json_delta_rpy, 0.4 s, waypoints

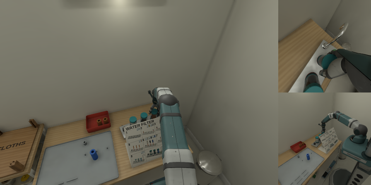R 683 -181 128, 2 60 -80, -3 -80 -60, 71, tips 14 41 124, 23 124 115, 4 129 119. Base. Camera 22 145 940, 74 -25 -63, -32 -95 0

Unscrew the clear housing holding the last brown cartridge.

{"arm": {"position": {"x": -28.6, "y": -12.8, "z": 1.1}, "rotation": {"roll": -0.1, "pitch": -0.1, "yaw": 55.9}, "grip": 0.58, "thumb": {"thumb_x": -0.1, "thumb_y": 4.7, "thumb_z": -1.1}, "index": {"index_x": -0.9, "index_y": -7.2, "index_z": 4.3}, "middle": {"middle_x": 0.7, "middle_y": -1.7, "middle_z": 1.4}}}
